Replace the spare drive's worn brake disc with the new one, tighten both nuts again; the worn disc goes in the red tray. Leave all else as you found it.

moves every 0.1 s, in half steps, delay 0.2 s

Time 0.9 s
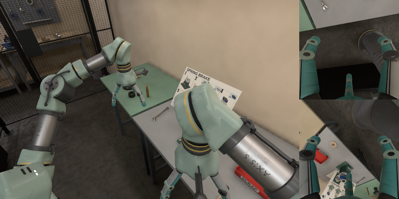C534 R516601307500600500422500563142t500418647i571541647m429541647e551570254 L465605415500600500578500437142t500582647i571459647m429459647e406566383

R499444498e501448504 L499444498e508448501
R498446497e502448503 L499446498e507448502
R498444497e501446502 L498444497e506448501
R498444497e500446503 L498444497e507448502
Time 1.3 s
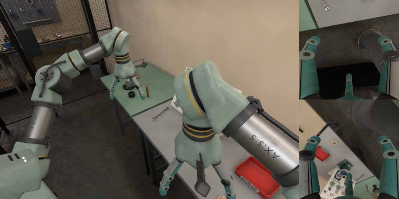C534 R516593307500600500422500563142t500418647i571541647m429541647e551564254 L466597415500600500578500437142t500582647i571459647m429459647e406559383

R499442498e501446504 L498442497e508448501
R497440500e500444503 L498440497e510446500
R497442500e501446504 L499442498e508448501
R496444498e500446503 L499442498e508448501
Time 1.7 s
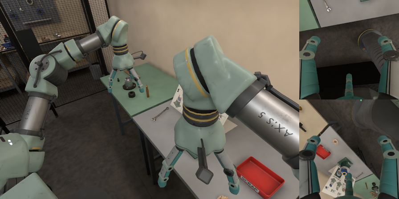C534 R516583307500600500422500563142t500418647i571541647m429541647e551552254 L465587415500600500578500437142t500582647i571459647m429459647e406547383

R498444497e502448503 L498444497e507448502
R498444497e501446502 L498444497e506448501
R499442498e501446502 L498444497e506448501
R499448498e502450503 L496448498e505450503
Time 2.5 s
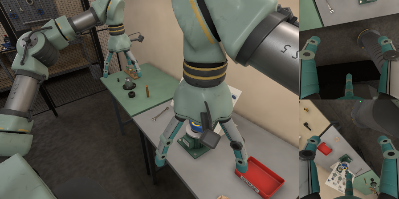C534 R516566307500600500422500563142t500418647i571541647m429541647e552536254 L465570415500600500578500437142t500582647i571459647m429459647e405531384

R498498497
hold
hold
hold
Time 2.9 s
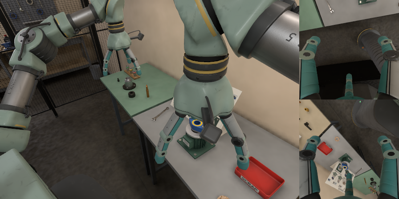C534 R516565307500600500422500563142t500418647i571541647m429541647e552535254 L466569416500600500578500437142t500582647i571459647m429459647e405529384

hold
B503502498
B509507493
L498498501 B518513486
B526518479
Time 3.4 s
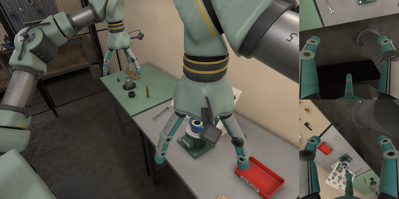C534 R516564306500600500423500563142t500418647i571541647m429541647e552535255 L467568416500600500577500437142t500582647i571459647m429459647e406529386

B534523474
B541527469
B547531465
B551534461
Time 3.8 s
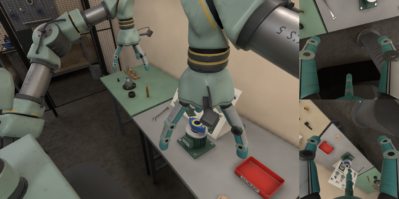C534 R520565317500600500427500569142t500418647i571541647m429541647e552535262 L478569429500600500573500431142t500582647i571459647m429459647e416530403

B553536459
B555536458
B555536458
B554535459
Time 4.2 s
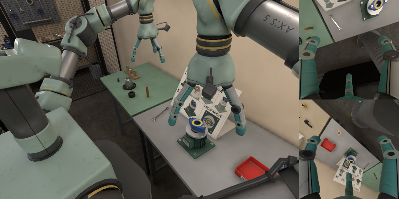C534 R526565330500600500434500575142t500418647i571541647m429541647e553535270 L496569446500600500566500425142t500582647i571459647m429459647e429530422

B551534461
B547531464
B541528468
B534523473
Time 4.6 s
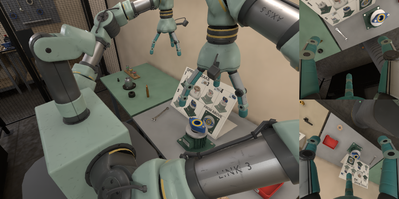C534 R537565345500600500444500583142t500418647i571541647m429541647e556535284 L521569464500600500556500417142t500582647i571459647m429459647e454529451

B527518479
B519513486
B510508492
hold
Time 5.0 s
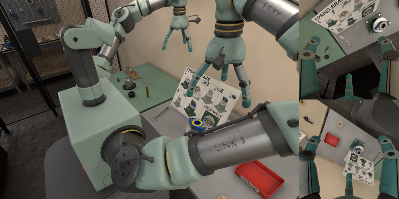C534 R542564352500600500450500586142t500418647i571541647m429541647e558535289 L534569472500600500550500414142t500582647i571459647m429459647e466529463

hold
hold
hold
hold
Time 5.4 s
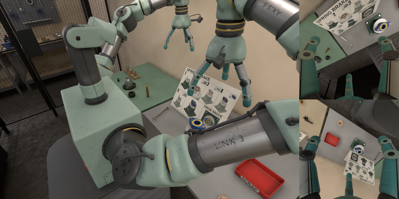C534 R542564352500600500450500587142t500418647i571541647m429541647e558534290 L534568472500600500550500413142t500582647i571459647m429459647e467529465

hold
hold
hold
hold
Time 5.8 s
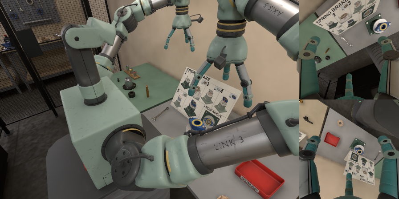C534 R543565352500600500450500587142t500418647i571541647m429541647e558535290 L535569472500600500550500413142t500582647i571459647m429459647e467529464

hold
hold
hold
E500502
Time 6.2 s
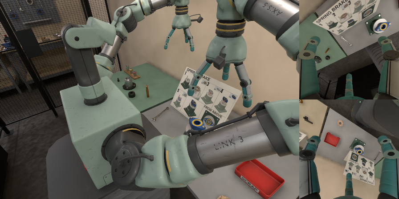C534 R542564352500600500450500587142t500418647i571541647m429541647e558535290 L535568472500600500550500413142t500582647i571459647m429459647e467529464

E500519
E500547
E501575
E501587
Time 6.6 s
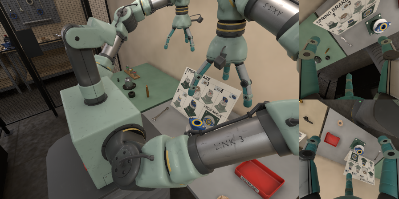C534 R543564352500600500450500587142t500418647i571541647m429541647e558535290 L535569472500600500550500413142t500582647i571459647m429459647e467529464

E501576
hold
hold
hold
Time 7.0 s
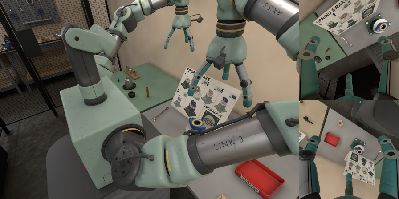C534 R543564352500600500450500587142t500418647i571541647m429541647e558535290 L535568472500600500550500413142t500582647i571459647m429459647e467529464

hold
hold
hold
hold
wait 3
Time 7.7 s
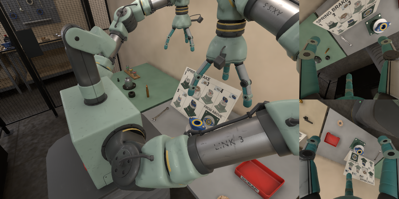C534 R543564352500600500450500587142t500418647i571541647m429541647e558535290 L535568472500600500550500413142t500582647i571459647m429459647e467529464

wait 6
R497486498 L494506499500490500500t500498501i497502501m503502501
R499476497t500504500i497498500m503498500 L489518498500478500500t500492503i490506504m510506504
R504478493500494500500t500505500i496498500m504498500 L481542500500458500500t500495501i496502501m504502501
R514496488501488498500t500508500i493496500m507496500 L474562501500438500500t500487503i483509505m516509505
R525542482500482500500t500508501i496498501m504498501 L466582503500418500500t500502498i502499498m498499498
R533584476500478500500t500513503i483490504m517490504 L464592502500406500500t500497498i498501498m502501498
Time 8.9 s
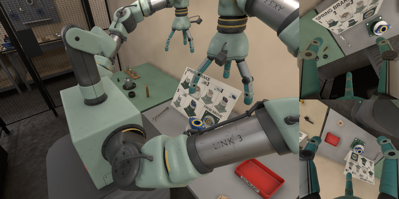C534 R543562351500600500449500586139t500422647i567539647m433539647e556533289 L533573472500600500562500422135t500576649i565463649m435463649e464533469

R537616473500476500500t500503500i496498500m504498500 L463598504500400500500t500499499i503498499m497498499
R538628471500476500500t500506499i493496499m507496499 L464598502500400500500t500487502i485509502m515509502
R538630471500476500500t500503498i498499497m502499497 L464596502500400500500t500496499i499501498m502501498
R538628471500476500500t500506499i494497498m506497498 L462596501500400500500t500494498i496502497m504502497
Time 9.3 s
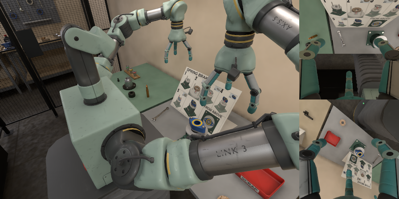C534 R549575348500600500438500579116t500432648i557533649m443533649e561544283 L528588473500600500593500464128t500572648i562464648m438464648e458543478

R535628472501476498500t500507499i492495499m508495499 L461596503501398498500t500495498i499501497m501501497
R535628472501476498500t500509500i490494500m510494500 L460598502501398498500t500493499i494504498m506504498
R535628472500476500500t500508500i490494500m510494500 L461598503500398500500t500492500i492505500m508505500
R537628473500476500500t500507500i489494500m511494500 L461598503498398499500t500492500
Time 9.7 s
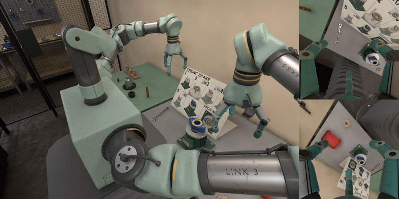C534 R555595344500600500429500571105t500438647i552530647m448530647e564555277 L523603473500600500599500513113t500564647i556468647m444468647e453552484

R537628473500476500500t500506500i490494497m510494497 L463598504498398499500t500493500i495503500m505503500
R537626473501476498500t500506500i490494493m510494493 L463598504500398500500t500494500i493504500m507504500
R534618474501476498500t500507500i490494489m510494489 L463598504500398500500t500495500i496502500m504502500
R530606476501478498500t500511495i490494489m510494489 L461598503500398500500t500494500i493504500m507504500
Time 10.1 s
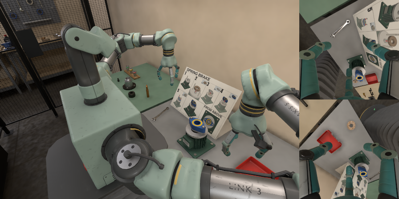C534 R561617340499600500420500560080t500447647i540523646m460523646e565569270 L517620474500600500575500566094t500554647i548472647m452472647e448564489

R525582482501484498500t500512492i490495492m510495492 L461598503500398500500t500493500i496502500m504502500
R517556487500490500500t500512489i491495496m509495496 L461598503500400500500t500493500i493504500m507504500
R507530492t500512490i493496499m507496499 L463598504500400500500t500497500
R502512497500498500500t500510493 L463598504500400500500t500489498i484509497m516509497
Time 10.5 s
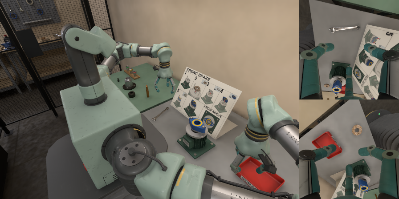C534 R567636336500600500413500549052t500459643i527515634m473515634e564578265 L511637474500600500526500597080t500547647i542476647m458476647e442576492

Rt500508497 L463598504501398498500t500497500i497501500m502501500
Rt500505499 L463600504501400498500t500490500i493504500m507504500
Rt500505500 L466602503501410498500t500497501
Rt500496501i494497497m506497497 L471602501500426500500t500496500
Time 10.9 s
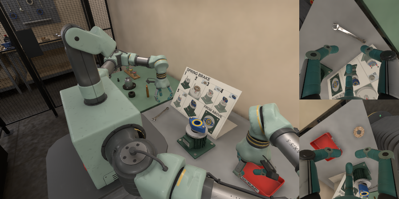C534 R568640335499600500412499547034t500472633i520512633m480512633e563580265 L505653475500600500469500595057t500538646i531482645m469482645e437587493

Rt500502500i500500499m500500499 L481584500500452500500t500495500i496502500m504502500
L491560499t500495499i495503499m505503499
Rt500504499 L498532499t500484495i481511493m518511493
Ri501501501m499501501 Lt500497499i496503499m504502499
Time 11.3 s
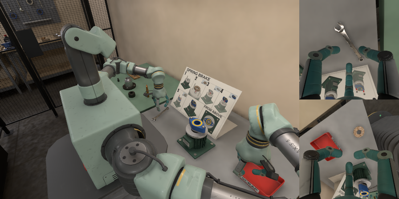C534 R568640335500600500412500547029t500473633i517510632m483510632e563580265 L500671476500600500430500571051t500534646i529483646m471483646e433597492

Lt500488496i485509494m515509494
Lt500507503i509495504m492495504
hold
hold
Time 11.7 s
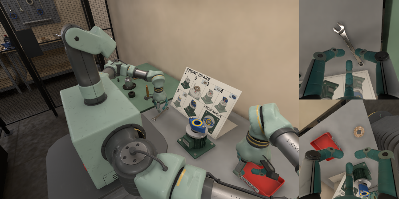C534 R568640335500600500412500547030t500477633i520512632m480512632e563580265 L500675476500600500428500569029t500524644i518490643m481489643e433600492

hold
L497496498
R497496498 L497494498
hold
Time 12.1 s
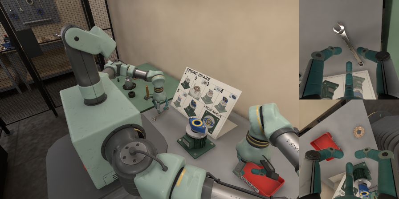C534 R568640335500600500412500547030t500477632i520512633m480512633e563580265 L500675476500600500428500569044t500530646i526485647m475485647e433600492

hold
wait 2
L500506500498500496500
L503514502494500494500
L504528505492500490500
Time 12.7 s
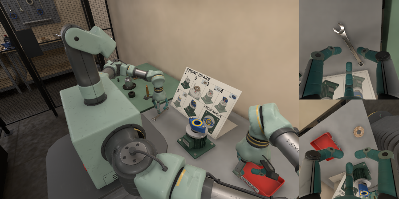C534 R568640335500600500412500547030t500477632i520512633m480512633e563580265 L500674476500600500428500569044t500530647i526485647m474485647e433599492

L506534506492500490500
L504534505
L502528501496500495500
L501516498
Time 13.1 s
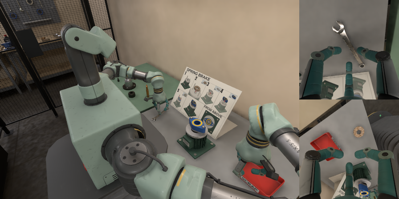C534 R568640335500600500412500547030t500477632i520512633m480512633e563580265 L501678476504600497428505569044t500530647i526485647m474485647e431602491

hold
hold
hold
hold
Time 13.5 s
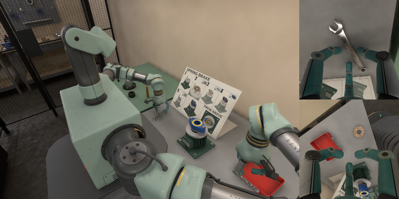C534 R568640335500600500412500547030t500477632i520512633m480512633e563580265 L501682477506600495428508569044t500530647i526485647m474485647e431604491

L498502499
L498506499
L498510499
L498510499
L498510499
L498498499
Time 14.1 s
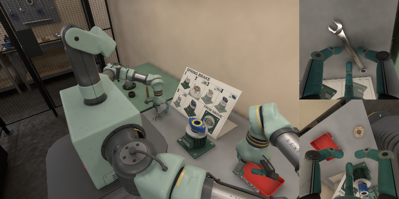C534 R568640335500600500412500547030t500477632i520512633m480512633e563580265 L501684477506600495428508569044t500530647i526485647m474485647e431604491

hold
hold
hold
hold
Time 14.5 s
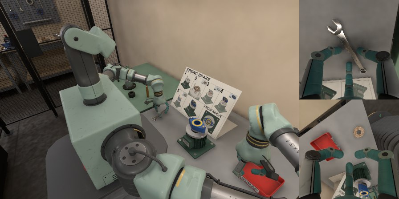C534 R568640335500600500412500547030t500477632i520512633m480512633e563580265 L501684477506600495428508569044t500530646i526485647m474485647e431605491

hold
Lt500499501i498501500m502501500
Lt500496500i495503500m505503500
Lt500495500
L499498497t500494500i495503500m505503500
Lt500495500i495503500m505503500
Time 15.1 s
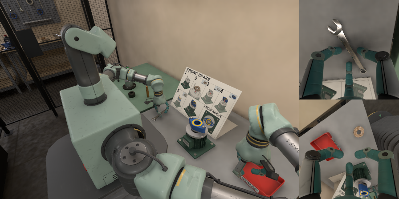C534 R568640335500600500412500547030t500477632i520512633m480512633e563580265 L501684477506600495428508569041t500529647i525486647m476486647e431605491

Lt500495500i495503500m505503500
Lt500495500i495503500m505503500
Lt500495500i495503500m505503500
Lt500495500i495503500m505503500
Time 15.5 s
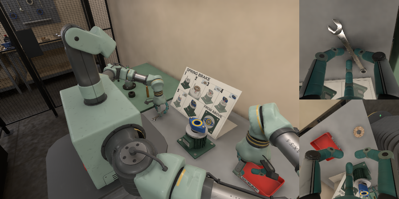C534 R568640335500600500412500547030t500477632i520512633m480512633e563580265 L502684477506600495428508569028t500523647i519489647m482489647e431605491

Lt500495500i495503500m505503500
Lt500495500i495503500m505503500
Lt500495500i495503500m505503500
Lt500500499i494503499m505503499
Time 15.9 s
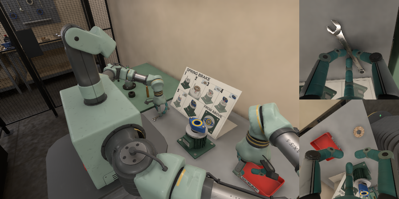C534 R568640335500600500412500547030t500477632i520512633m480512633e563580265 L502684477506600495428508569016t500517647i513492647m487492647e431605491

L498500499i494503499m506504499
Lt500501499i498502499m506504499
Lt500497499i498502498m502502498
Lt500493498i493505495m507505495
